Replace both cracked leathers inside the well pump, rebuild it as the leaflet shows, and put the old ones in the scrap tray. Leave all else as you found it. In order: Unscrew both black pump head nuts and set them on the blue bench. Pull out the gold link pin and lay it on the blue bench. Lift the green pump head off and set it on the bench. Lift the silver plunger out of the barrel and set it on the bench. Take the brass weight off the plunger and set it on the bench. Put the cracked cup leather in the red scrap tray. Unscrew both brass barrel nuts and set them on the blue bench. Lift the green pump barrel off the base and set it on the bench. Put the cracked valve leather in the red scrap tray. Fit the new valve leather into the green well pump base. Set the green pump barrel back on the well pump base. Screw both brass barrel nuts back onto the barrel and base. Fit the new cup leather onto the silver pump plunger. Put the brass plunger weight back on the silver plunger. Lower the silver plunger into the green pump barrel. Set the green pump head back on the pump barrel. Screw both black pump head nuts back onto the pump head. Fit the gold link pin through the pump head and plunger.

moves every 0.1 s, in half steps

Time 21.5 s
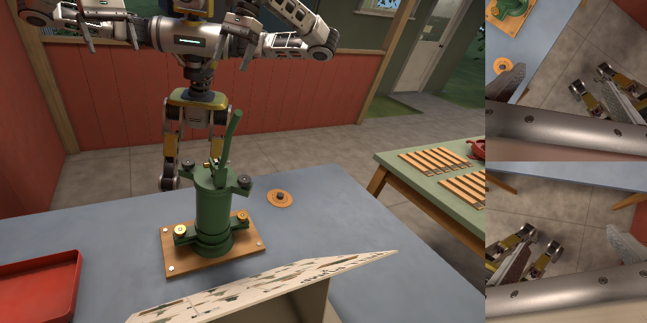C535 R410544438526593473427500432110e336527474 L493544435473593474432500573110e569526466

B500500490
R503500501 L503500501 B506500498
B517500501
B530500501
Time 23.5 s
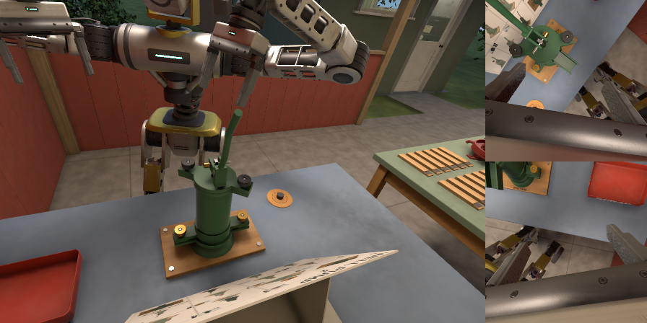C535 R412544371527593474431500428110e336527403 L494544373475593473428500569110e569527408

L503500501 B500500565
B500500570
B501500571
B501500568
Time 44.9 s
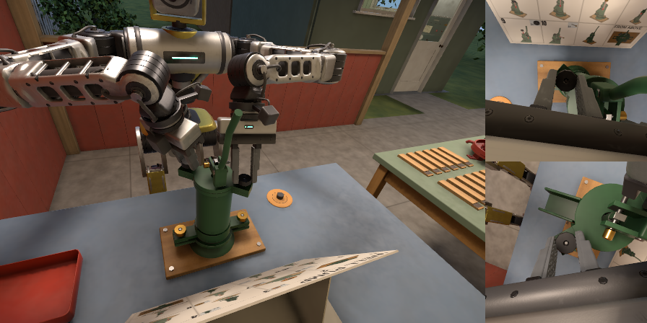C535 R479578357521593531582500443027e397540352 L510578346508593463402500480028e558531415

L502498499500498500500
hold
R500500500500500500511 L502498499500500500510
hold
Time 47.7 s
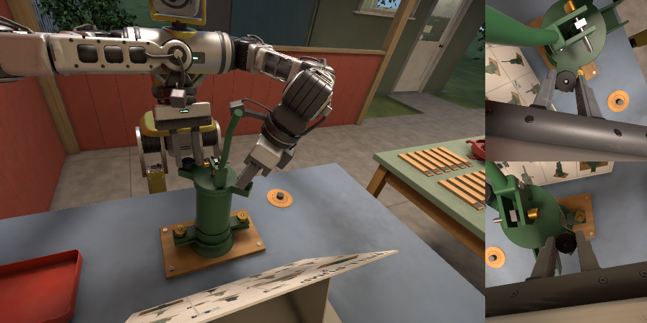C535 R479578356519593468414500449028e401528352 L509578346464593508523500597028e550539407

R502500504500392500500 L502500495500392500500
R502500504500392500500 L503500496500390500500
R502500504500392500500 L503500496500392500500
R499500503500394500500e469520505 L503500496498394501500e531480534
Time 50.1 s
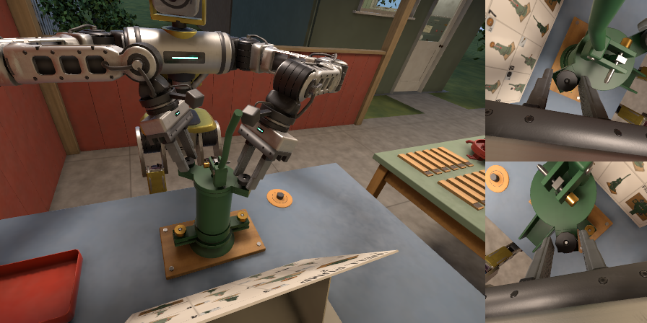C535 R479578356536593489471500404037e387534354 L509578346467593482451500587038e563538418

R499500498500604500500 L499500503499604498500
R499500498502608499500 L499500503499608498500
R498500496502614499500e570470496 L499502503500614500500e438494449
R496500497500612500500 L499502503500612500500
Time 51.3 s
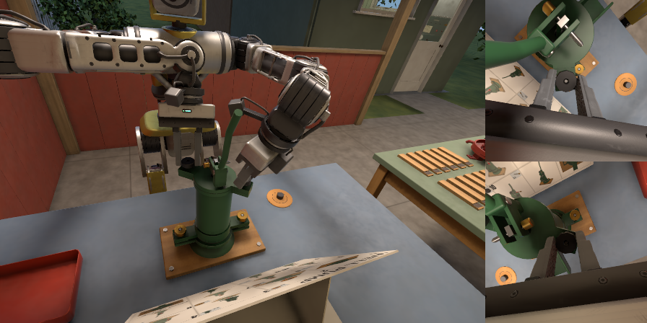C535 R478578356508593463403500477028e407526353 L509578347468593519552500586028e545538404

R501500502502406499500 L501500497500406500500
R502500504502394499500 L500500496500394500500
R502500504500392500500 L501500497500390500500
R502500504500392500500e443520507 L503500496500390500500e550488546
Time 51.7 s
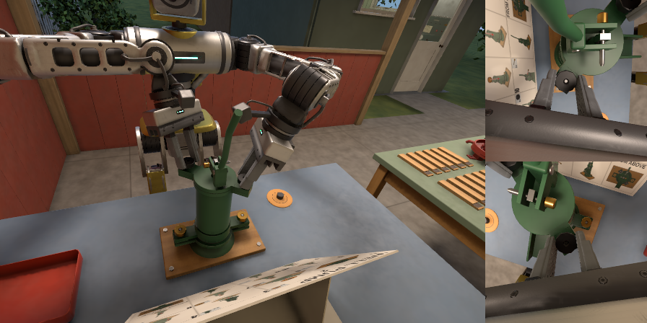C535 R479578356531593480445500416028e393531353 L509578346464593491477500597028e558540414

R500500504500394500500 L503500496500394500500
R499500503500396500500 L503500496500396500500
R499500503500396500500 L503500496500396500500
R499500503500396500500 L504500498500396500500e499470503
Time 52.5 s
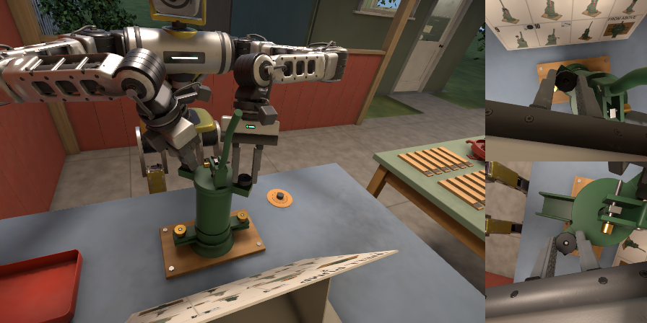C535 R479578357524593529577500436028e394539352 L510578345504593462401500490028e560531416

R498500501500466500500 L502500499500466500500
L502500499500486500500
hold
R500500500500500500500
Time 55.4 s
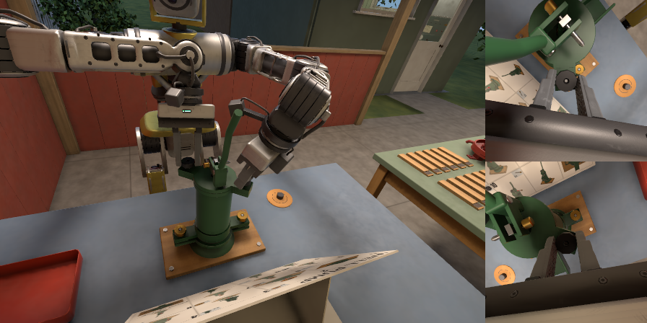C535 R478578355510593464403500474028e406526353 L509578346468593518549500587029e545538404

R502498504502402499500 L499498498500402500500
R502498504500394500500 L500498496500394500500
R502498504500392500500e436524506 L500498496500392500500e559496549
R500498504500392500500 L500498496500392500500
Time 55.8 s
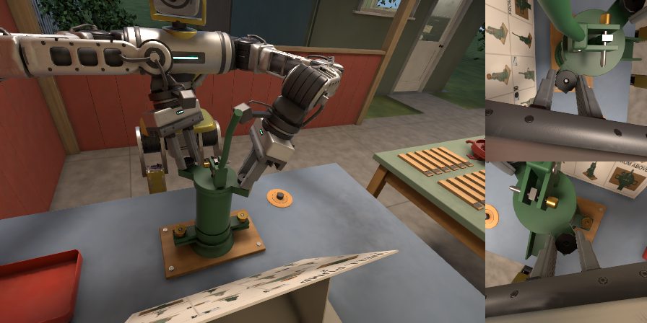C535 R479578356532593481449500414028e392530353 L509578346464593490473500596029e559539414

R500498504500394500500 L501498497500394500500
R500498504500396500500 L503498496498396501500
R499498503500396500500e497518499 L503498496500396500500e509470513
R497498504500396500500e515528495 L503498496500396500500
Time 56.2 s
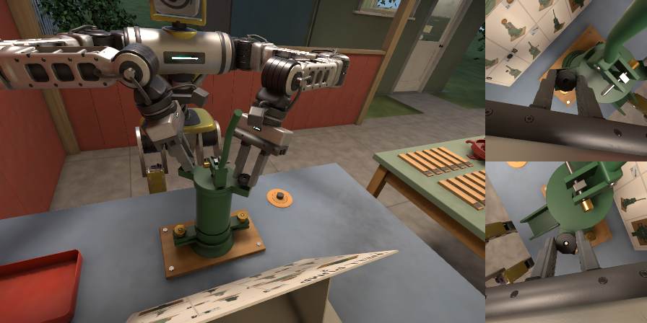C535 R479578357536593509523500403028e387536353 L509578346481593468414500551029e564535420

R497498504500396500500 L504498498498396501500
R496498502499398498500 L504498498498398501500
R496498502499418498500 L504498498500418500500
R497498499500444500510 L502498499500444500510
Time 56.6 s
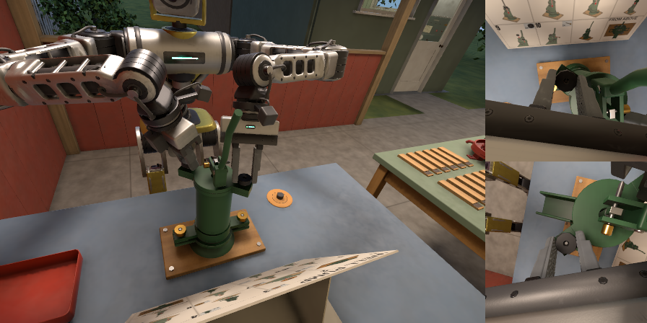C535 R479578357523593529578500437028e395541352 L510578346505593463401500488029e560530416

R497498499500470500500 L502498499498470501509
L500500500500488500500
hold
R503502501500506500500 L500500500500506500500
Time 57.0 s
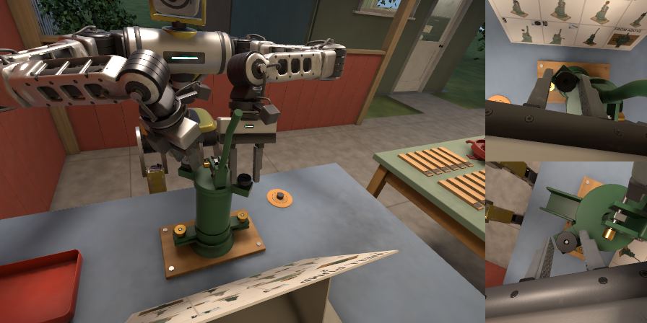C535 R479578357521593531583500444038e397541352 L510578345508593463402500479038e558529415

R502502499498540501500 L498500501500542500500
R502500499498582501500 L498502501502582499500
R501498497499602498500 L498500501500602500500e530520527
R501500497499606498500 L498500501500604500500
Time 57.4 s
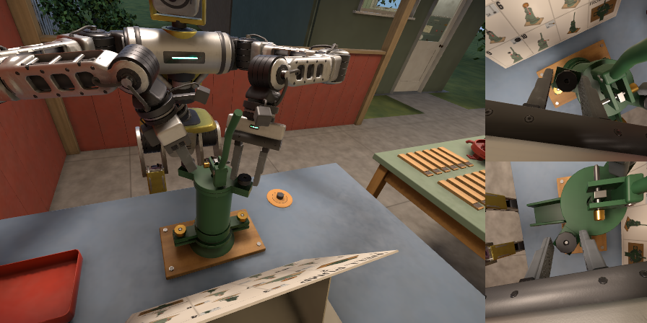C535 R479578357535593514538499408038e390540353 L510578345486593465407500537038e563532419

R501502497502604499500 L496500502500604500500
R501500497502604499500e495476503 L498500501500604500500
R498500496503604501500 L498500501500606500500
R499498498502606499500 L497500504500606500500
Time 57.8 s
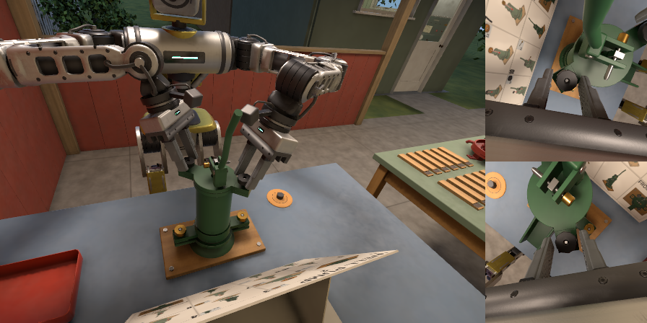C535 R479578356535593486463500407038e388535353 L509578346466593485459500591038e562537418

R499500498500608500500 L499502503499608498500
R498500496500614500500e564470494 L499502503497614499500e448498450
R498500496500616500500 L499500503500616500500
R497500499502610499500 L501498502500610500500
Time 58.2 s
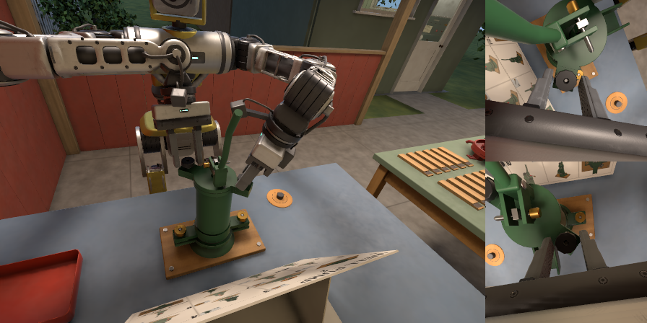C535 R479578356513593465407500464038e401530352 L509578346465593515539500592038e551538408

R498500501502596499462 L501500502499594498462
R498500501500558500500e539490502 L501500502497558499500
hold
R500500500500502500500
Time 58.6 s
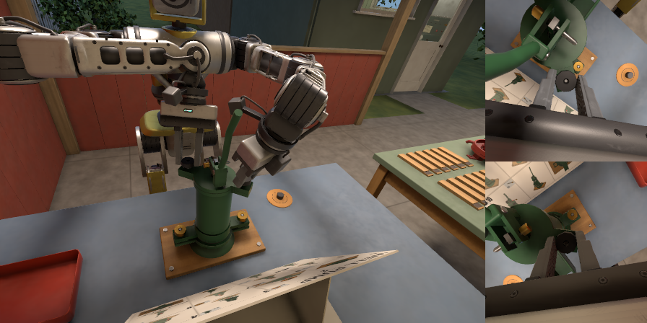C535 R478578356501593463400500498028e410528352 L509578347473593526569500573029e541537402

R500500500500496500500 L500500500500494500500
R500500500500472500500 L500500500500470500500
R501500502500442500500 L499500498500442500500e546506528
R503500501500414500500e439508500 L501500497500416500500
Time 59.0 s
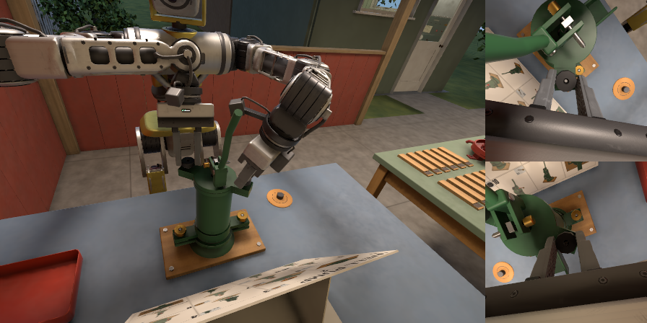C535 R479578356511593464405500470028e406529352 L509578347466593517545500589029e546538405

R503500501500398500500 L501500497500398500500
R502500504500392500500 L500500496500392500500
R502500504500392500500 L501500497500392500500
R502500504500394500500 L503500496500392500500e545490544
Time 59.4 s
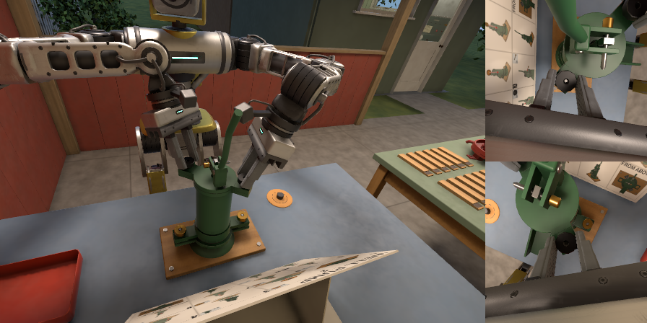C535 R479578356533593483454500411028e391533353 L509578346465593488468500595029e559539415

R500500504500396500500 L503500496500394500500
R499500503500396500500 L503500496500396500500
R499500503500396500500 L503500496500398500500e505472511
R499500503500396500500 L504500498500396500500
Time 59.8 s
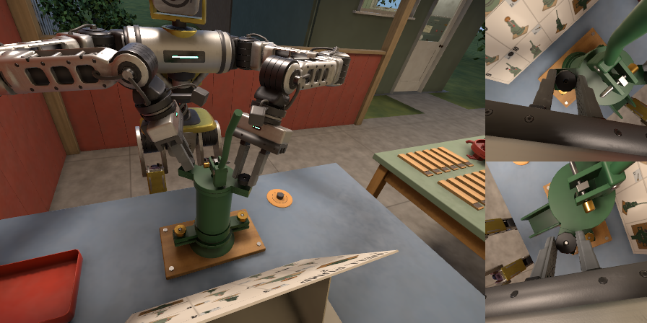C535 R479578357536593511528500404028e387538353 L509578345483593467411500546029e564534420

R499500503500396500500 L504500498500396500500
R496500502500402500500e541508493 L504500498500402500500
R498500501500424500500 L502500499500424500500
R498500501500452500500 L502500499500452500500
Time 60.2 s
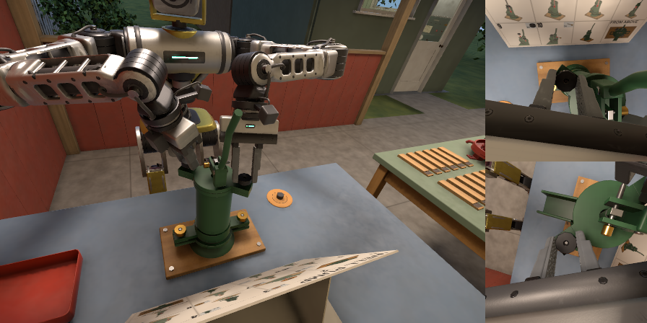C535 R479578357523593530579500439028e396541352 L510578345506593463401500485029e559529416

R498500501500478500500 L502500499500478500500
hold
L502500499500498500500
hold
hold
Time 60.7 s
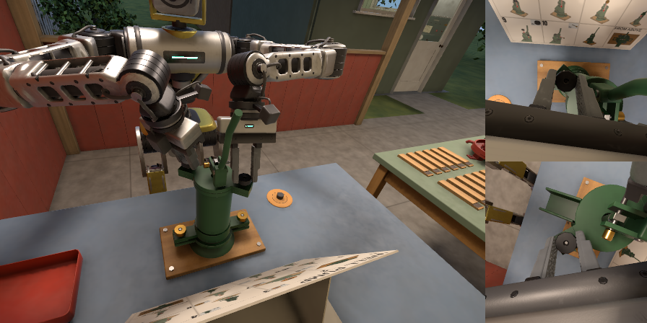C535 R479578357521593531583500444028e397541352 L510578345508593463402500479029e558528415

R500500500500500500510 L500500500500500500510
L500500500500500500509
hold
L500500500
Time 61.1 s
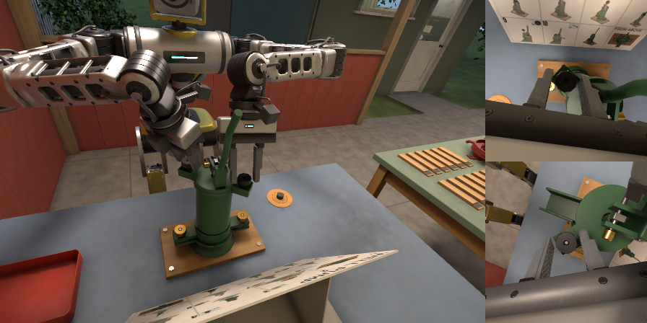C535 R479578357521593531583500444038e397541352 L510578345508593463402500479038e558528415

R500500500500512500500 L500500500500514500500
R502500499498552501500 L498500501500554500500
R501500497498590501500e450486508 L498500501500590500500e530516527
R501500497500604500500 L498500501500604500500
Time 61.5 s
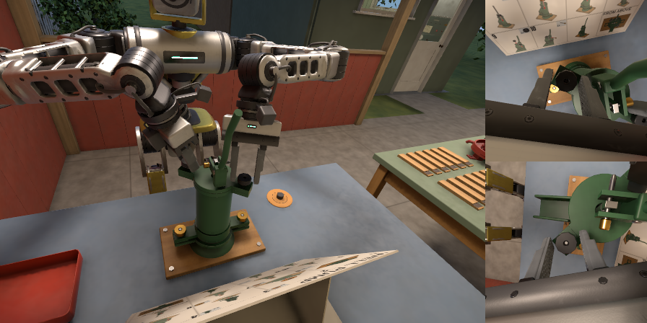C535 R479578357530593521559500419038e392540352 L510578345495593463401500514038e562531418

R501500497502606499500 L497500499500604500500
R501500497500604500500 L497502499500604500500
R501500497500604500500 L498500501500604500500
R501500497502604499500e515470499 L497500504500606500500
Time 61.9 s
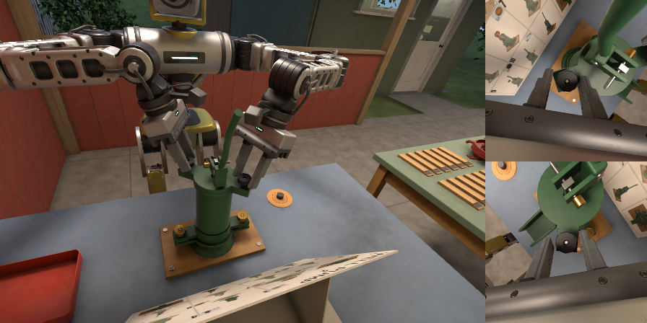C535 R479578356537593494486499401038e387536353 L509578345470593477438500579038e563536419

R498500496502606499500 L497502504499608498500
R496500497500610500500 L499502503497610499500e455504456
R497500499500616500500 L499500503500614500500
R499500498500616500500e576474495 L501498502500614500500
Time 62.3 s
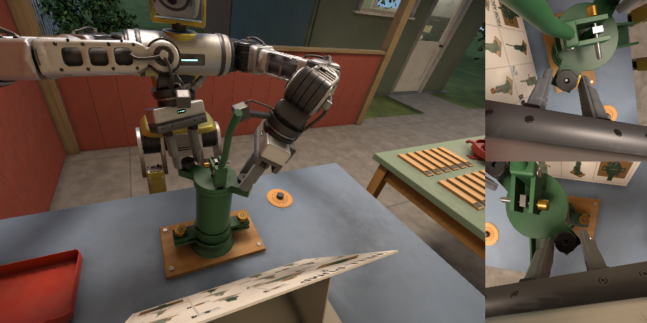C535 R479578356521593469419500442038e398531352 L509578346463593506515500599038e554538410

R499498498500608500500 L499498503500608500500
R497500499500584500462 L501502502497584499462
R498502501500544500500 L501502502499546498500
R498500501499514498500 L502500499
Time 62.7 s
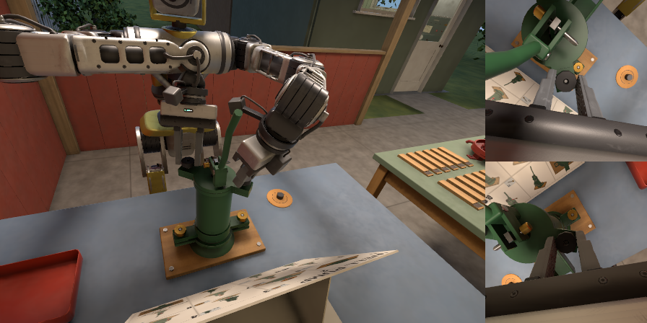C535 R478578356500593462400500498029e410527353 L509578347472593526568500573029e541537402

hold
R500500500500488500500 L502500499498488501500
R500500500502462499500 L501500497500462500500
R503500501502434499500e450502499 L501500497499432498500
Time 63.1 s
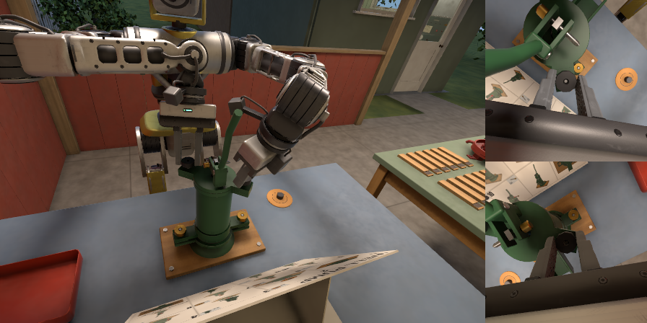C535 R478578356505593463401500486029e407528352 L509578347470593523560500580029e544537403

R503500501500410500500 L500500496499408498500e568506546
R503500501500396500500 L500500496500394500500
R502500504500392500500 L502500495500390500500e562498551
R502500504500392500500 L503500496500392500500
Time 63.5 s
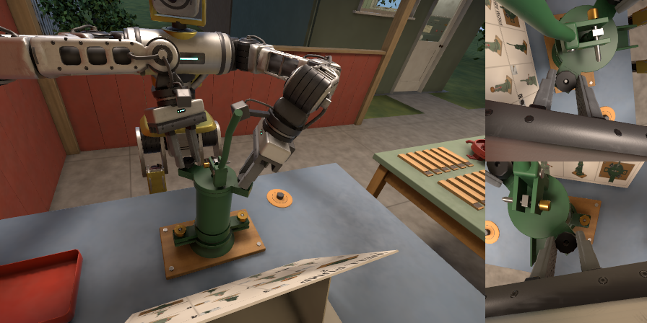C535 R479578356528593475434500425029e393532353 L509578346463593497492500600029e557538413

R502500504500392500500e458520506 L503500496500392500500
R500500504500394500500 L503500496500394500500
R499500503500396500500 L504500498500394500500
R499500503500396500500 L504500498500396500500
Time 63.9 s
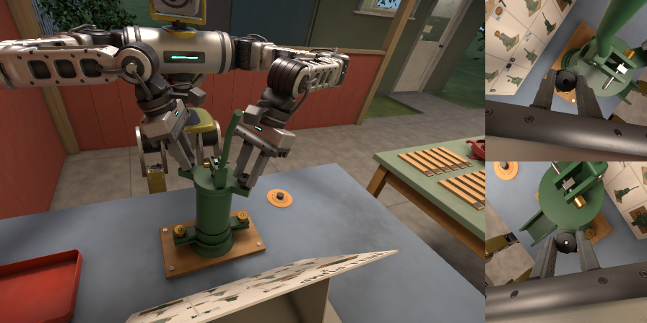C535 R479578356538593502506500400029e387536354 L509578346476593472424500565029e564534420

R499500503500396500500 L504500498500396500500
R499500503498396501500 L504500500500396500500
R498500501498410501500 L504500500498410501500e473472478
R498500501500434500500 L503500501500434500500
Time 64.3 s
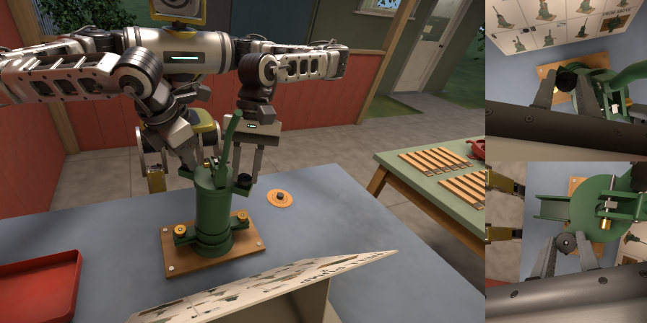C535 R479578357526593527571500430029e394540352 L510578345501593463400500498029e560529417

R498500501500460500510 L503500501500460500510
R498500501500482500509 L501500502500482500509
R500500500e498494501
hold
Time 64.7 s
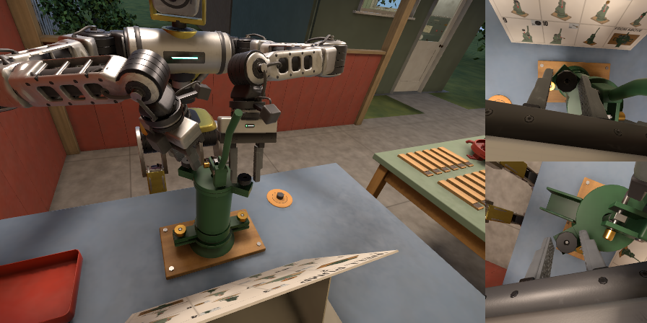C535 R479578357521593532583500444038e397540352 L510578345508593463402500479038e558527415

R502500499498524501500 L497502499500524500500
R502502499498568501500 L497502499500566500500
R501500497500598500500 L498500501500596500500
R501500497500604500500e455480509 L498498501500606500500
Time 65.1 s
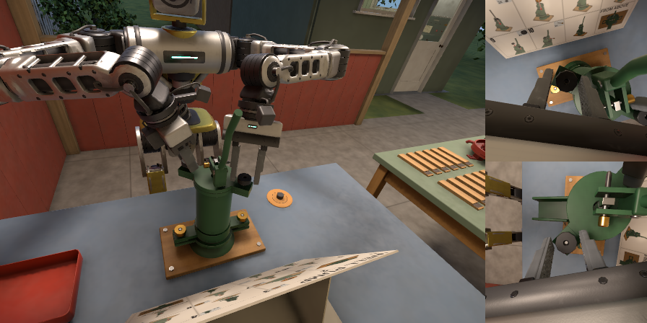C535 R479578357532593520553500415038e391539353 L510578345493593463402500520038e562530419

R501500497500604500500 L498500501500606500500
R501500497502604499500 L498500501500604500500
R501500497502604499500 L498500501500604500500e487516484
R498500496500606500500 L496500502500606500500
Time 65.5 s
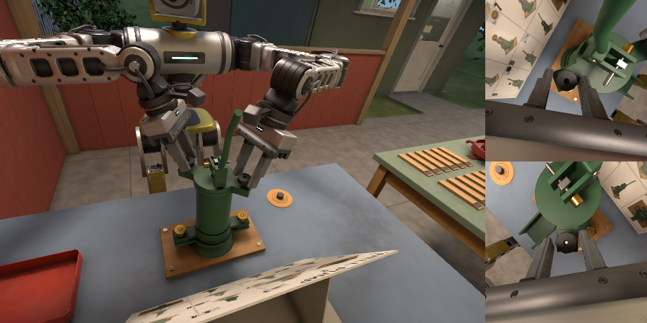C535 R479578356537593492480500402038e387535354 L509578346469593479443500582038e563536419

R499500498500608500500 L499500503499608498500
R499498498502612499500e555466494 L499502503499612498500
R497500499502616499500 L499502503498616501500
R496500497500612500500 L499500503498612501500
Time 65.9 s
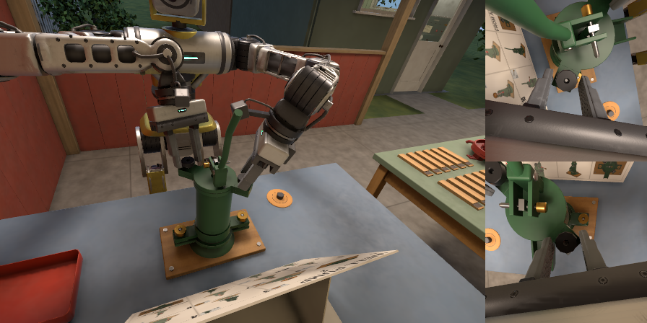C535 R479578356520593468415500448038e399528352 L509578346463593508522500598038e553538409

R497500499500604500462 L501502502500602500462
R497500499500574500500 L501500502499572498500
R498500501500534500500 L501500502499534498500
L500500500
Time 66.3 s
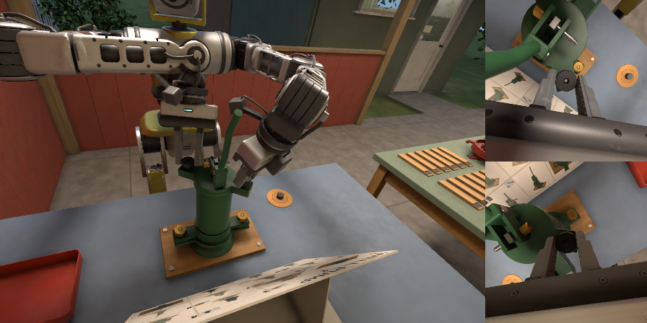C535 R478578356500593463400500498028e410527353 L509578347472593526568500573029e541537402

hold
R500500500500480500500 L500500500499480498500e518492509
R500500500500452500500 L499500498499452498500
R503500501500424500500 L499500498500424500500
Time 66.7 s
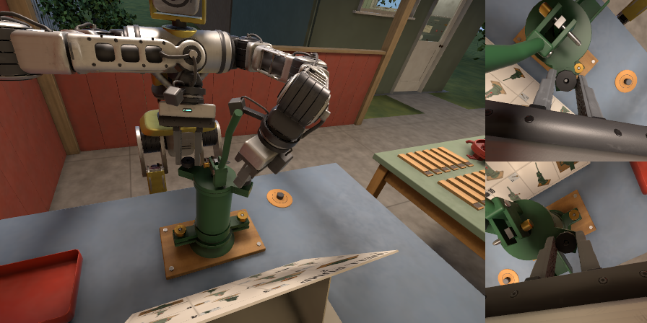C535 R478578356507593463402500482028e407527352 L509578347469593521556500583029e545536404

R503500501500404500500e431514501 L499500498500404500500
R503500501500394500500 L500500496500394500500e567500551
R502500504500392500500 L500500496500392500500
R502500504500394500500 L501500497500394500500
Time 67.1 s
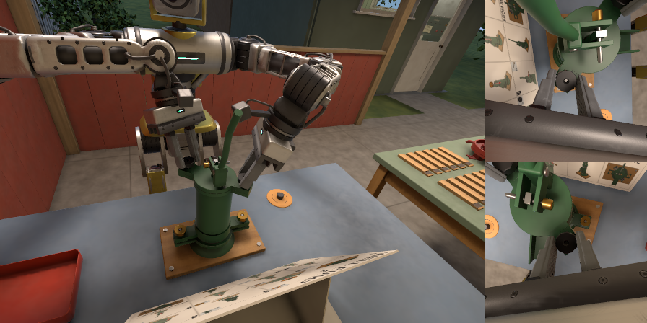C535 R479578356530593477439500420028e392531353 L509578346463593494485500599029e559537414

R502500504500394500500 L501500497500396500500
R499500503500396500500 L503500496500396500500
R499500503500396500500e496518500 L503500496500396500500e510470515
R499500503500396500500 L504500498501396502500
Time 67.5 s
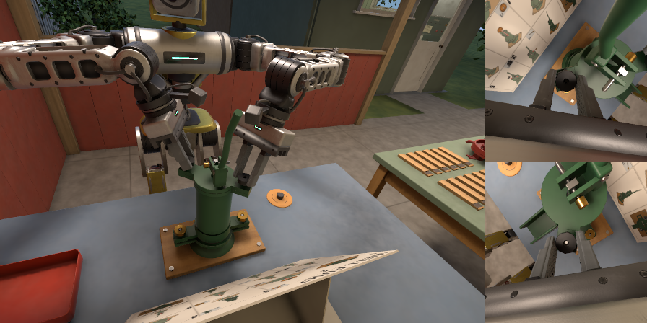C535 R479578356537593505512500401028e387536353 L509578346478593470421501561029e564533420

R499500503500396500500 L504500498501396502500
R499502503498396501500 L504500498501396502500
R498502501497416499500 L502500499498414501500
R498500501499440498500e529500496 L502500499498440501500e477480482
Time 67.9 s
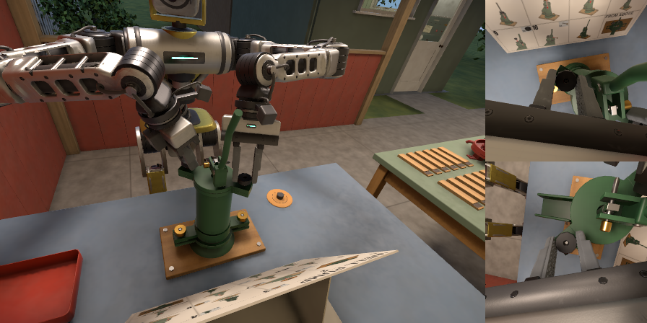C535 R479578357525593528574500433028e395540352 L510578345503593462400500494029e560528417

R500500500499468498500 L502500499500468500500
R500500500500488500500 L502500499500488500500
hold
hold
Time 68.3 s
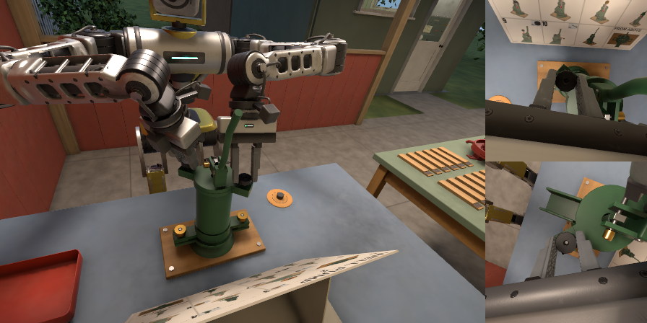C535 R479578357521593531583500444028e397539352 L510578345508593463402500480029e558526415

R500494500 L500492500
R500486500 L500486500
R500480500 L500482500
R500480500 L500482500
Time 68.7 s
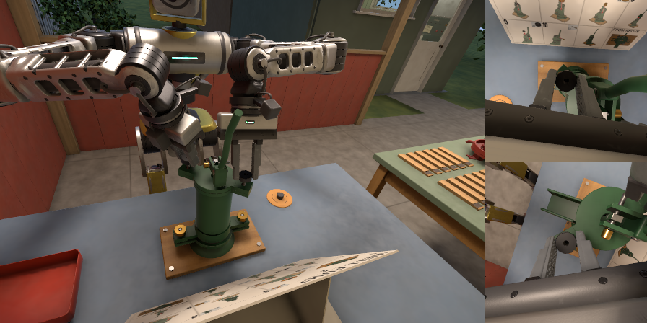C535 R479575357521593531583500444028e397538352 L510575345508592463402500480029e558525416

R500488500 L500488500
hold
hold
R496486502 L502488499
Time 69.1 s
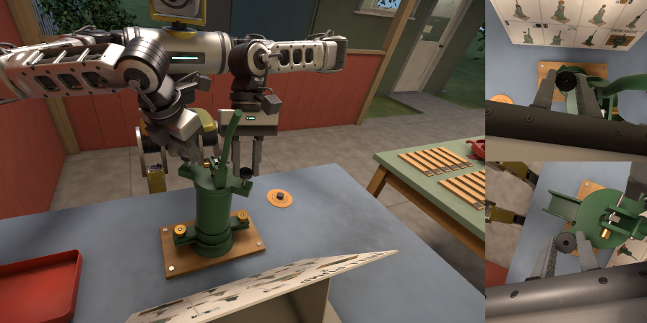C535 R479574357521593531583500444028e397538352 L510574345508592463402500480029e558525416

R492474506500502500500 L504476503
R480478519500508500500 L514474513500508500500
R466496531500516500500 L525484528500516500500
R448530535500522500500 L539502550501526502500
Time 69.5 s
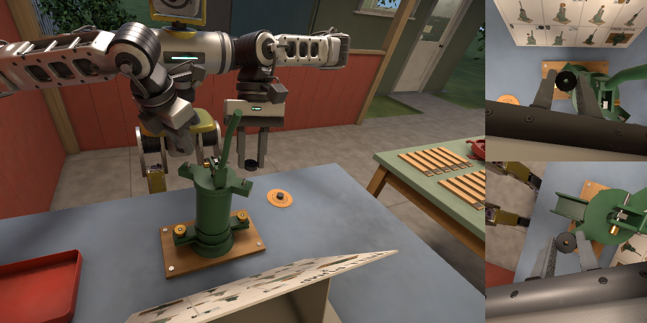C535 R474570361523593530579500439028e392537352 L513569348506592462401500485029e561524419

R436566533500528500500e410528521 L547520570503532501500
R436594519500544500500 L544540583502538499500
R441606503500558500500 L537556586500542500500
R446616491503556501500 L525570584500554500500
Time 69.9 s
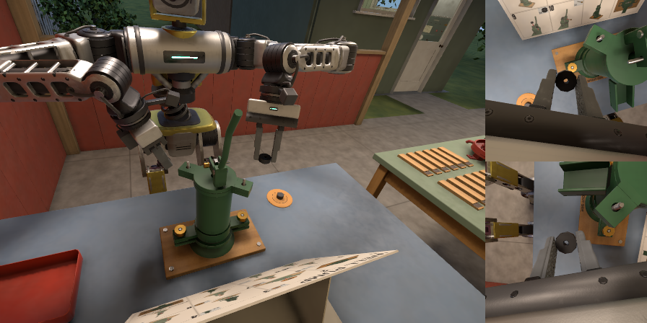C535 R461588365531593521556499417028e373544359 L522577365495592462401500513029e575530437

R449620483501550502500e433536541 L515576582502564499500e537542591
R450622481500546500500e444530540 L506584582502562499500e527538583
R451618482500542500500 L504590583502556499500
R451614482500542500500 L502592584500552500500
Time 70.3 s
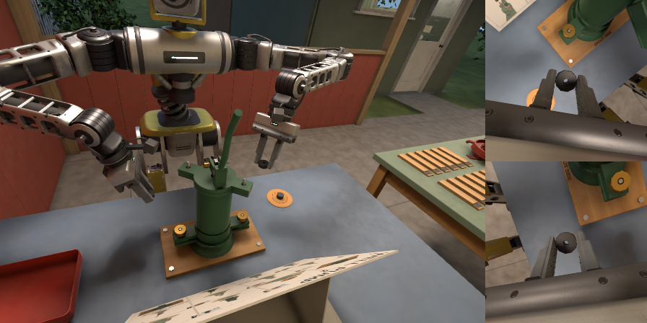C535 R451614361537593510525501403028e360552367 L524595382480593468416500554029e581539455

R455606482498540501500 L502592584500552500500
R467590488498528501500 L502592584500552500500
R481570494498514501500 L504592583502550499500
R492546497 L505588580502548499500
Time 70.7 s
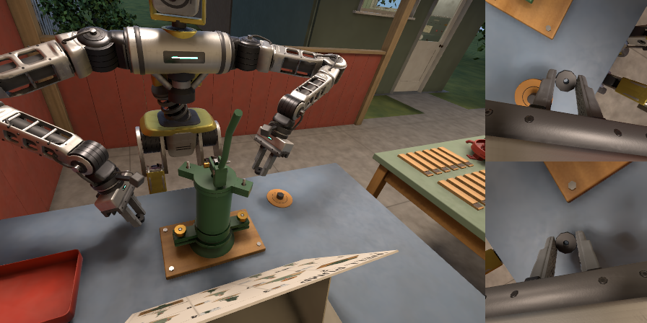C535 R444634359537593501504500400028e357557371 L525614400470593478442500581029e582546470

R497528499 L503582577500546500500
L502566562500540500500
R500504500 L503552546500532500500
L503546528500520500500
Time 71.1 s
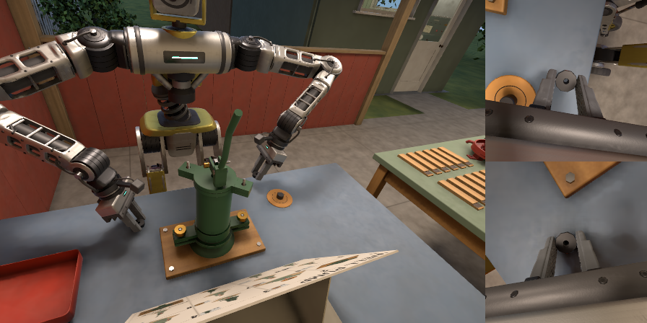C535 R443637359537593501504500400028e357559371 L525629414464593488468500595029e581549475

L502546517e501506493
L500538509
L501524502
hold
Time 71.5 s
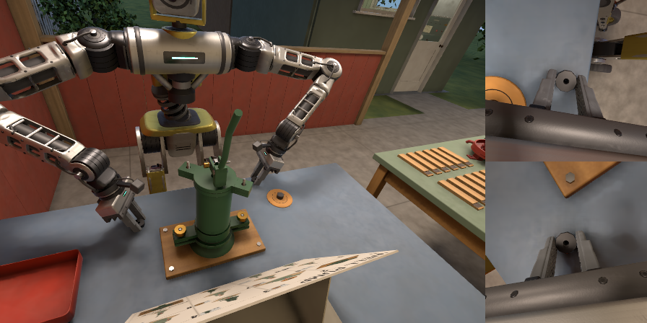C535 R443637359537593501504500400028e357559371 L525637416464593489471500596029e581551474

hold
L500502500
hold
R500502500500500500512 L500502500500500500511
hold
